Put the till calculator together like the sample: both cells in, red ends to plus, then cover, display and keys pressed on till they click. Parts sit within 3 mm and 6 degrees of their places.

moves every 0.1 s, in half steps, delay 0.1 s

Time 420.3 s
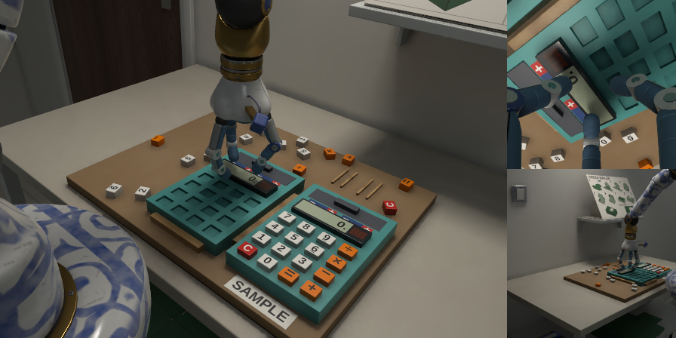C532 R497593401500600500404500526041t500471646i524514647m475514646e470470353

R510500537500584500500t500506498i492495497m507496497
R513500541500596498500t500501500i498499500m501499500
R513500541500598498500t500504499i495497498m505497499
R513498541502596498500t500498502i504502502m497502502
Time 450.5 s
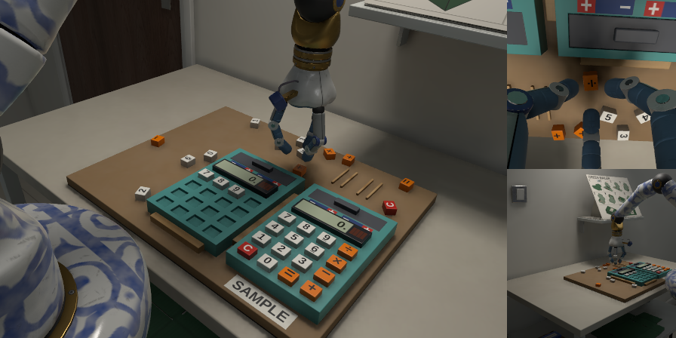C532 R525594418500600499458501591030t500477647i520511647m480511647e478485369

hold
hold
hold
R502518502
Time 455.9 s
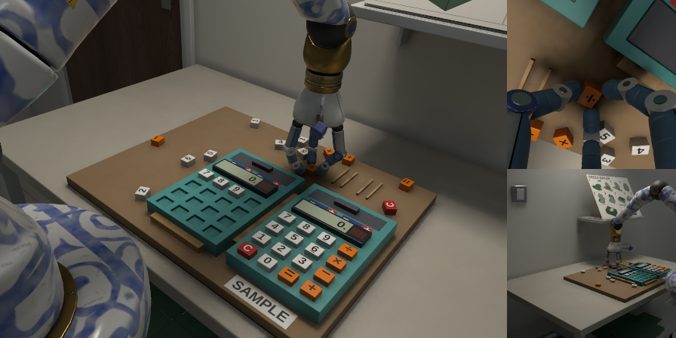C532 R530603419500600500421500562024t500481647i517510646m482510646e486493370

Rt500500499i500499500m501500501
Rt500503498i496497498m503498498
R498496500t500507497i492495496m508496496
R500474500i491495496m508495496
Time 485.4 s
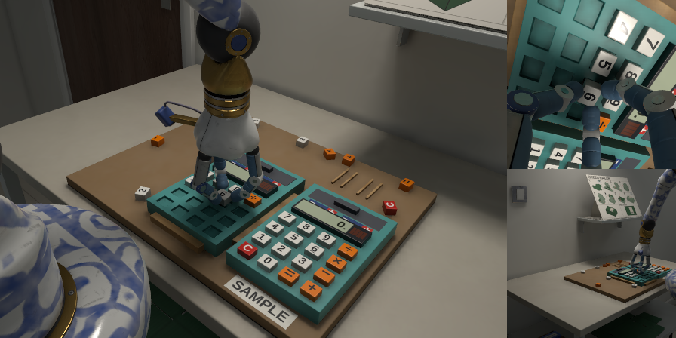C532 R492597387499599511571493570020t500482646i517509646m485508647e459466352

R502502498496500500500
R500502498492500501500
R500504502486500502500
R500504504486500500500
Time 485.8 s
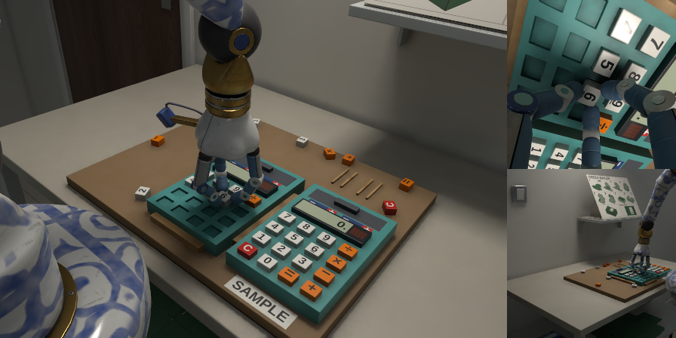C532 R492598387498600507571496570020t500482646i517510646m485508647e458467354

Ri492495496m506496497
hold
hold
hold
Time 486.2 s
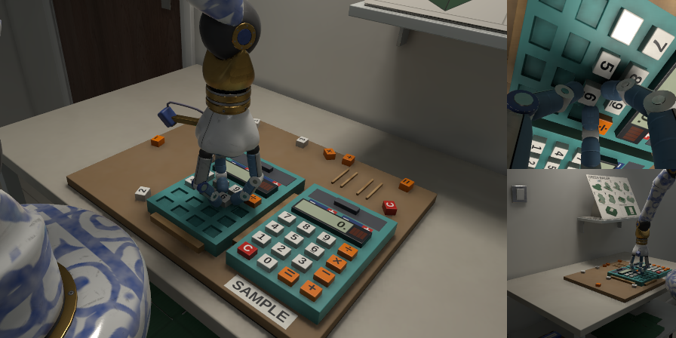C532 R492598387499600502571500570019t500482646i516510646m485507646e457468358

Rt500503499i496497498m503498499
R500500502t500501500i500500501m501500500
R500502502t500499500i501501500m499500500
R500500500t500498500i501501500m499501500
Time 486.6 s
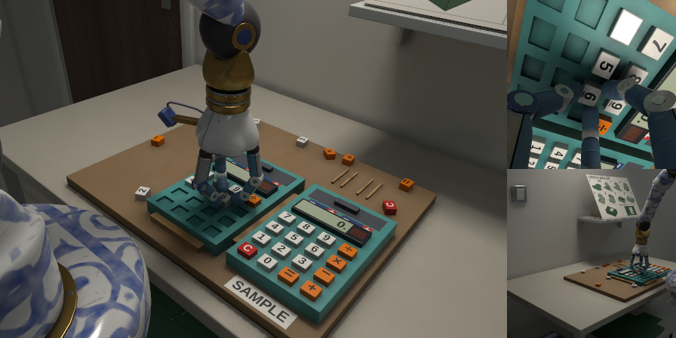C532 R492598387499600502571500570021t500482647i517510647m485508647e457468358

R500498500t500498499i502501499m498501499
R500494500t500497500m498501500
R500486500t500498500i502501500m498502500
R500478496i501500500m497502500
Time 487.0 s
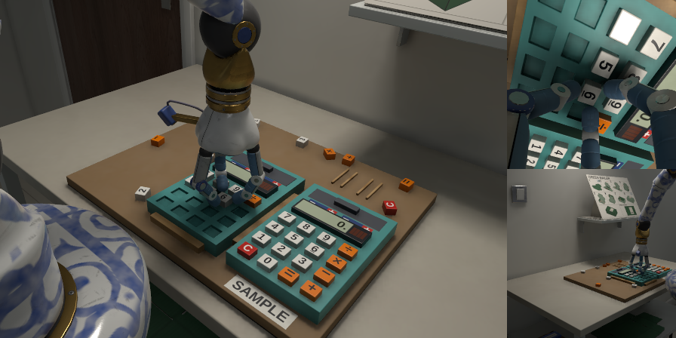C532 R492597387499600502571500570026t500479646i519511646m483509646e456468358

R502482480498500500500t500499500m498502500
R504494463496500498500
R505508471
R501516492m500501500
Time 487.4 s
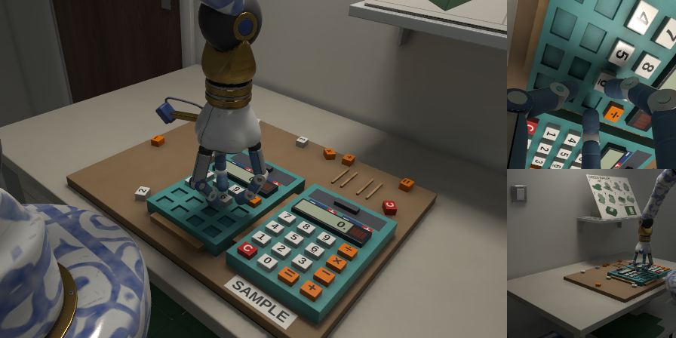C532 R493595382499600501571500570029t500478646i520511646m481510646e455466354

R500524500
R500520498
R500494496i501501502
R500470496i502501504
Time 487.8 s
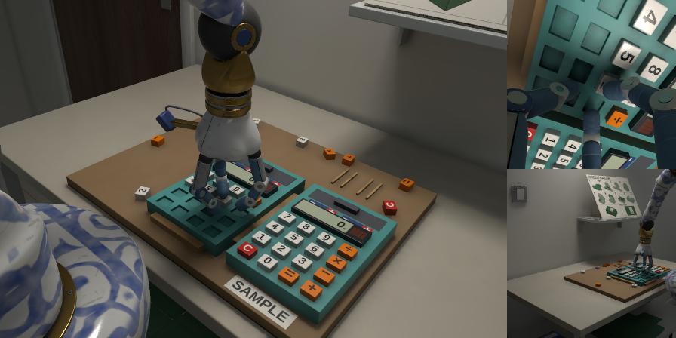C532 R493597382499600501571500570028t500478646i519511644m481511646e457467355

R500472500
R500488500i500500501
R502498500i499500499e493500507
Re493502507
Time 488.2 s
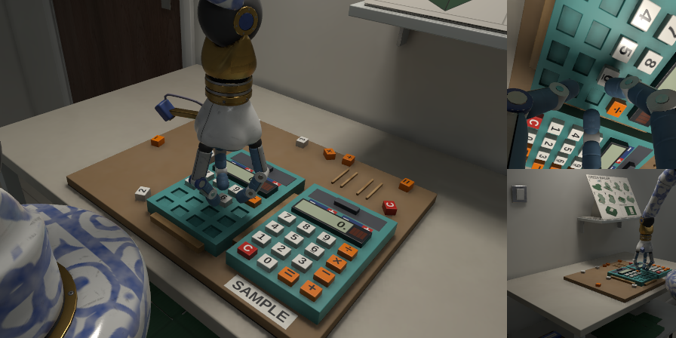C532 R493593381499600500571500570029t500478646i520512648m481511646e455465352

hold
hold
R512496513500484498500
R523492527500464498500
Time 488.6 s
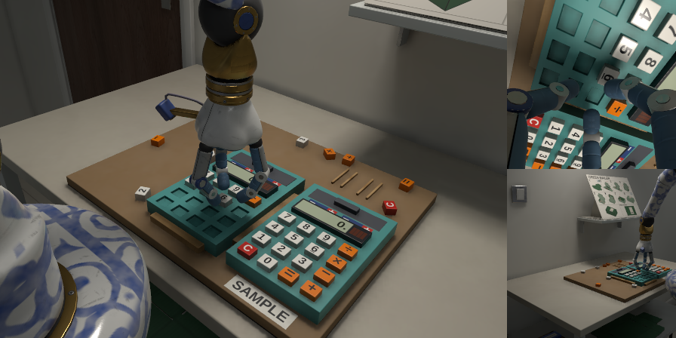C532 R493593382500600500570500572029t500478646i519511646m481511646e454465353

R542494545502436498500
R557498560504414498500
R562500567502404496500
R563500569501402494500
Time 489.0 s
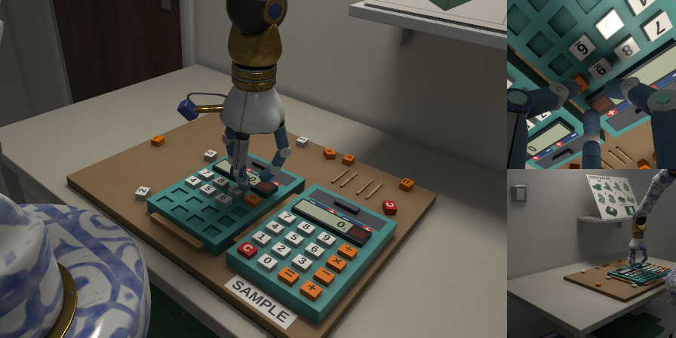C532 R503592393501600501525498597029t500478646i519511646m481511646e459468356

R562500567501402494500
R564500567501402494500
R562500567501402494500
R562500567501404492500
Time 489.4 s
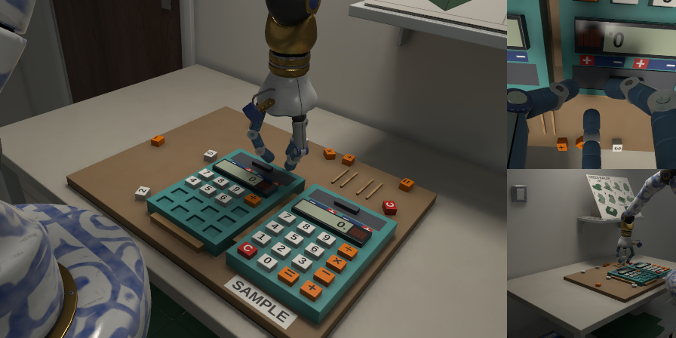C532 R517592408504600503452499588029t500478646i519511646m481511646e470475361

R562500567501404492500e547542519
R562502567501402492500
R563502569499402490500
R560504565499408488500
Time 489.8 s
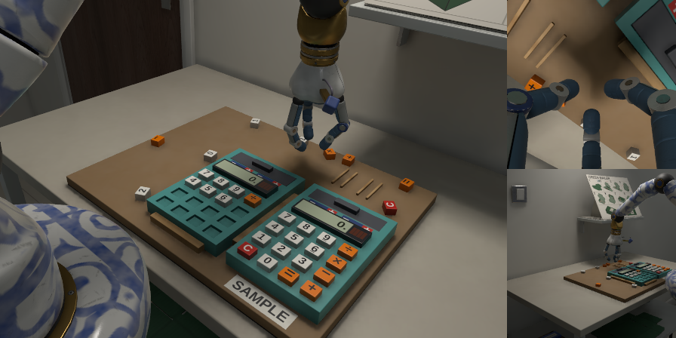C532 R531592423506600506405503532029t500478646i519511646m481511646e482485365

R546516551501428490500
R530526533501452494500
R514520516502476496500
R505508505
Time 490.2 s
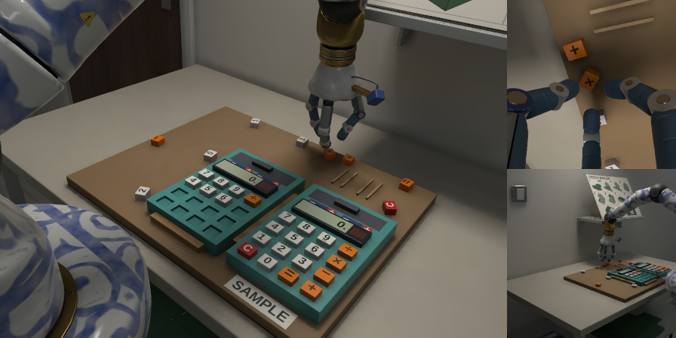C532 R540596433508599509401509485029t500478646i519511646m481511646e491496369

hold
R498498500500500500500
hold
R500500500
R500504500
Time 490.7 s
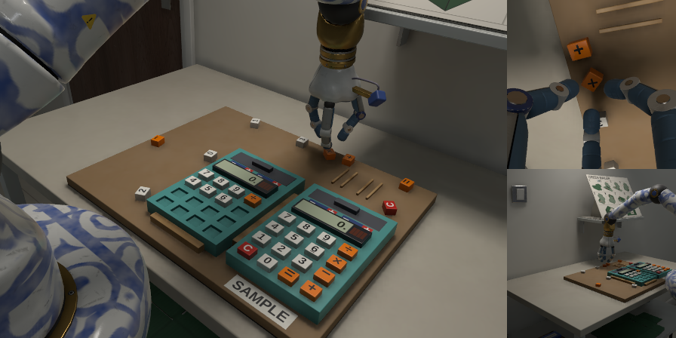C532 R540596433508599509402510484029t500478646i519511646m481511646e491497369

R500518500
R498532498
R500532500
R500526500
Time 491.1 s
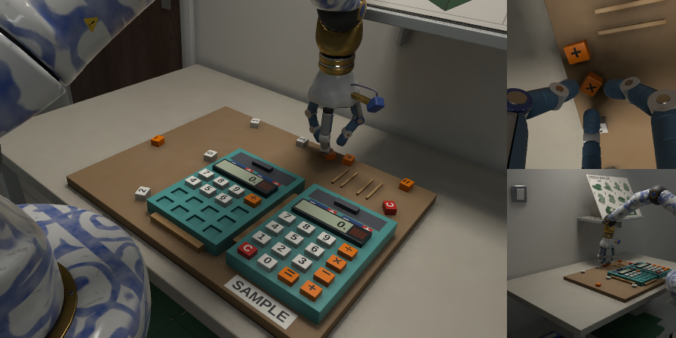C532 R540600433508599509402510484029t500478646i519511646m481511646e492499370

hold
R500504500
hold
hold
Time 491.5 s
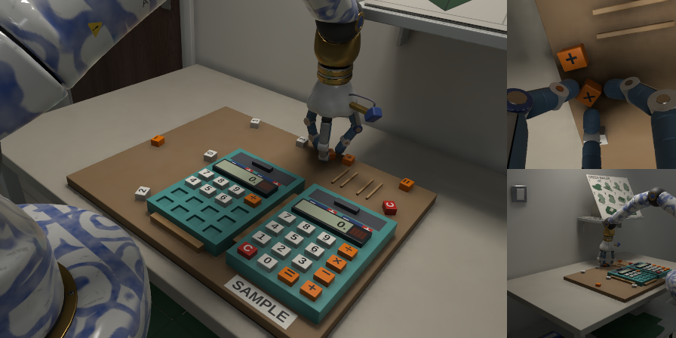C532 R540603433508599509402510484029t500478646i519511646m481511646e493501371

R502498500t500502500i498499500m502499500
Rt500505500i496498500m504498500
hold
Rt500505500i496497500m504497500
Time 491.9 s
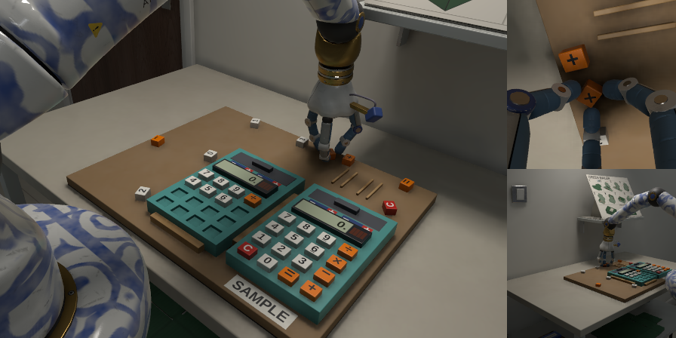C532 R540603433508599509402510484024t500481647i517510646m483510647e493501371

Rt500501499i499499499m502499499
R500496500t500504498i495496497m506496497
R500476500t500506497i492495496m508495496
R498452498500502500500
R490446487500516502500
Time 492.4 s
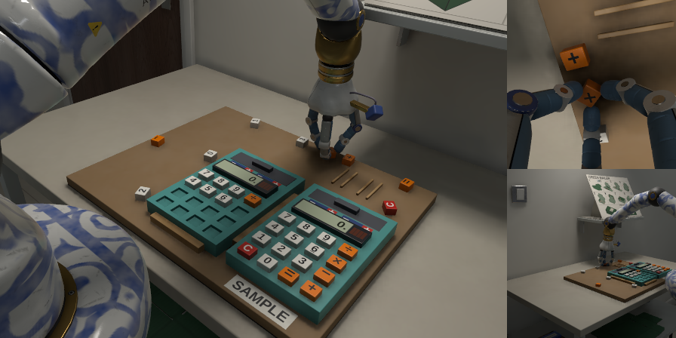C532 R540601433508599509402510484021t500482646i516509646m484509646e492500370

R481456474500534504500
R465476456501560508500
R450490439503582510500e454444487
R444496434503592510500
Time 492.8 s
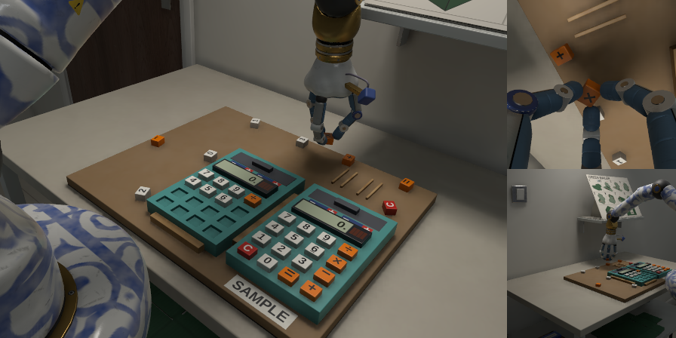C532 R536592428507599508401506511020t500482646i516509646m484509646e487490366

R444498432501594508500
R446500432499594508500
R444500432499594508500
R444500432499594508500
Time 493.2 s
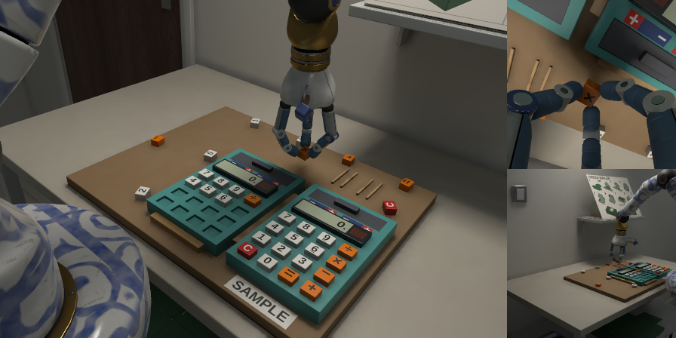C532 R524592413506600506431500572020t500482646i516509646m484509646e476479363

R444500432499594508500
R444500432497594506500
R444498432497594506500
R444498432497594504500
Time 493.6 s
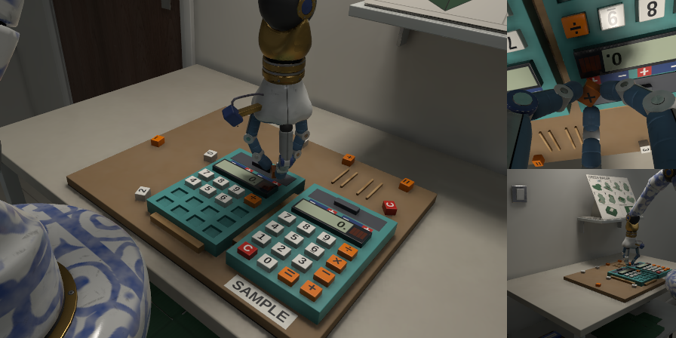C532 R511592398503600502495498600020t500482646i516509646m484509646e466471359

R446500436497590504500e456480485
R458506451496572502500
R474514467496546502500
R488520483498522502500
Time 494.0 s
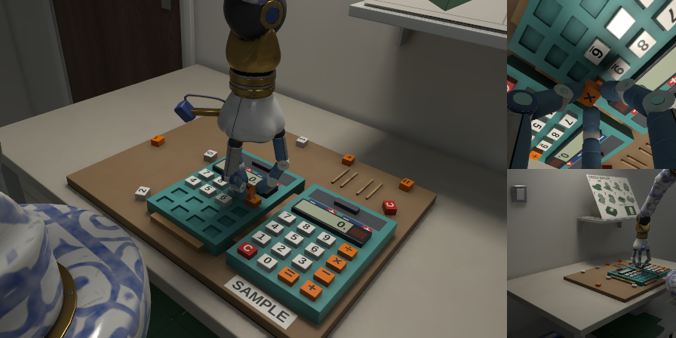C532 R500592384501600500557500582020t500482646i516509646m484509646e457467355

R497520494
R500514500
hold
R500500500500500500500
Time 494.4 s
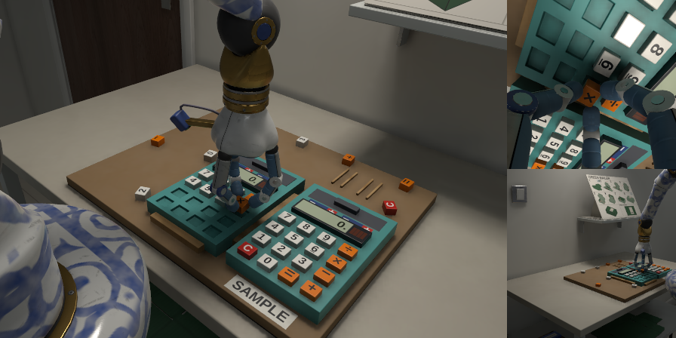C532 R499596382500600499565501576020t500482646i516509646m484509646e458468357

hold
hold
R500502500496502502500
R502504498495504505500
R502504500496502502500
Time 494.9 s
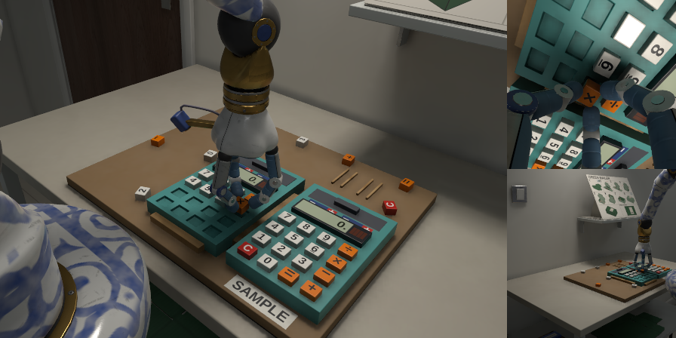C532 R499596382499600498565502576020t500482646i516509646m484509646e458468357

R500504500498500500500
R500504498496500500500
R502504498494500501500
R500504502490500499500
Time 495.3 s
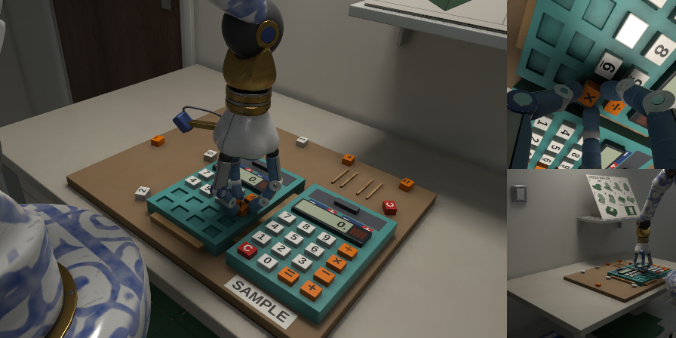C532 R499597382498600495566505575020t500482646i516509646m484509646e459470359

R500504504486500500500
R500502502488500501500
hold
hold
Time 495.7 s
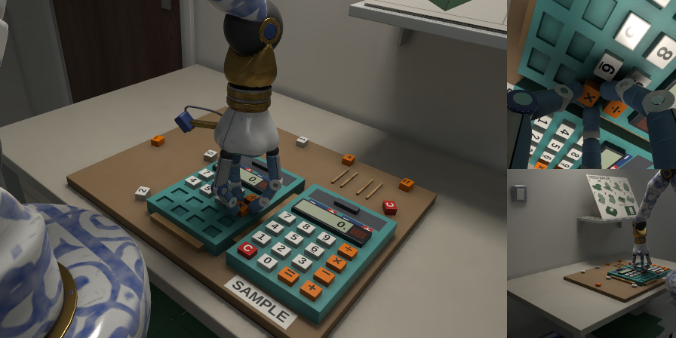C532 R499598382497599487566512574020t500482646i516509646m485509646e457472364

R500498500
R500494500
R500490500
R500490500
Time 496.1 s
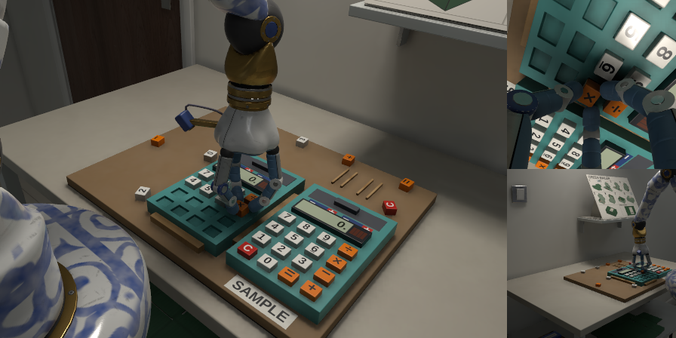C532 R499598382497599486566512574020t500482646i516509646m485509646e457472364

R500494500
hold
R500498500
hold
R500500500502500500500
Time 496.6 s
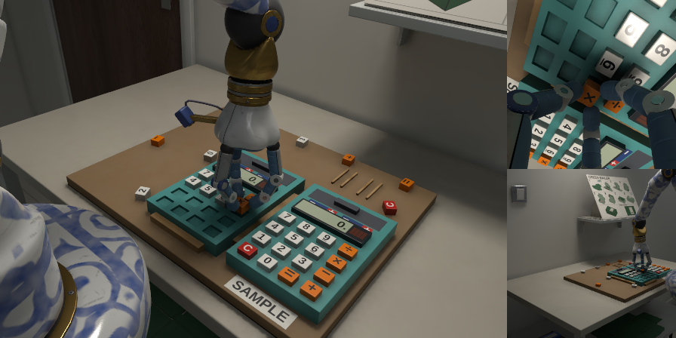C532 R499596382497599486566512574020t500482646i516509646m485509646e457471363

R500502500508500501500
R500504498514502500500
R502506498510502501500
R500506498t500507497i493496497m506495497
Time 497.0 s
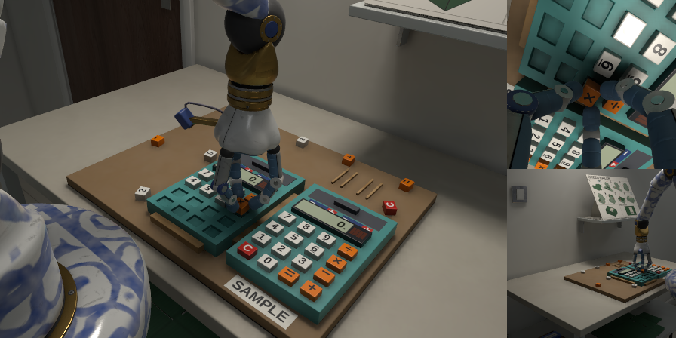C532 R499597382497600493566507574020t500482646i516509646m485509646e458470360

R500504500498500500500
R500502498494500501500
R500504500488500499500
R500504504484500500500
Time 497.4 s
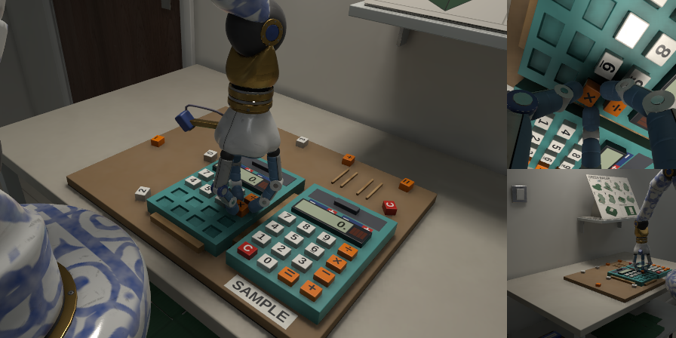C532 R499598382496599490566510574020t500482646i516509646m484509646e459471361

R500502504
hold
R502502500
hold
hold
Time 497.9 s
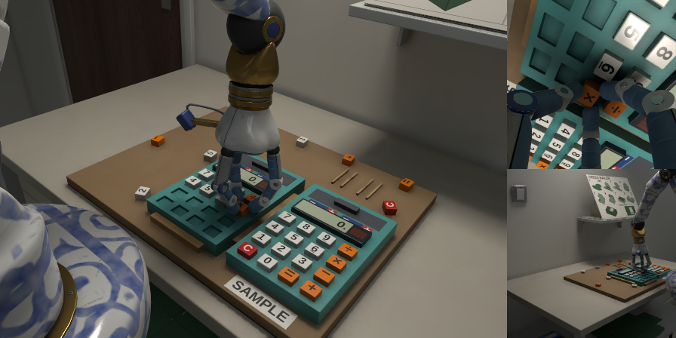C532 R499598382496599484566514574020t500482646i516508646m484508646e457473365

R500498500
R500496500
R500492500
R500490500
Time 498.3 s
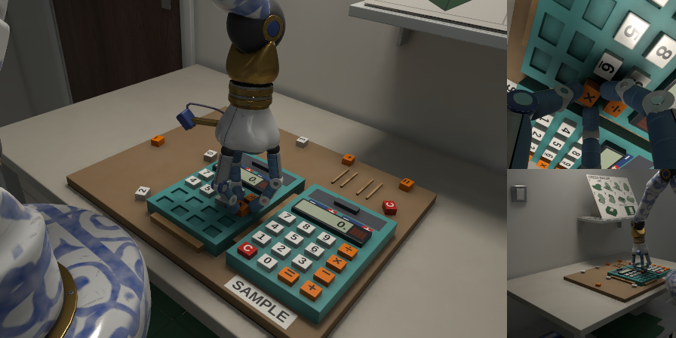C532 R499597382496599484566514574020t500482646i516509646m484508646e457473365

R500492500
hold
hold
hold
R500502498508498501500
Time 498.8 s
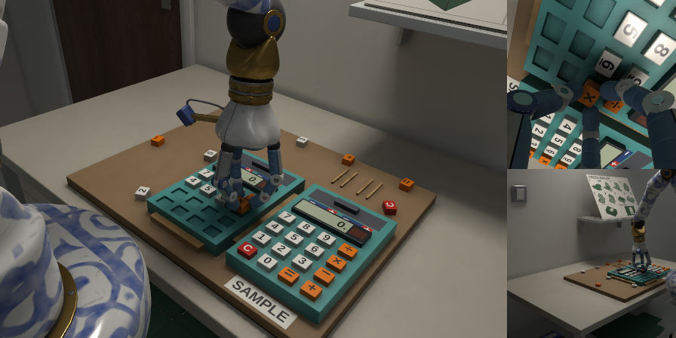C532 R499596382497599484566514574020t500482646i516509646m484508646e457472364

R500506498514496502500
R502506498512496503500i494496497m507497497
R500506498504498502500
R500504498498500500500
